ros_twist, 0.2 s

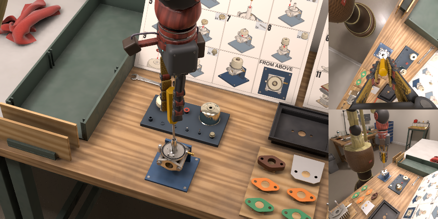R 546 -173 196, 1 -1 -100, 87 49 0, 21. Base. Camera -183 -324 947, 68 16 -71, 25 -97 2

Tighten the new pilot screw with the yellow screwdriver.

twist: {linear: {x: 0.003, y: -0.005, z: 0.022}, angular: {x: 0.01, y: 0.00, z: 0.31}}
gripper: {position: 0.012}
cmd_vel: {linear: {x: 0.000, y: 0.000}, angular: {z: 0.00}}
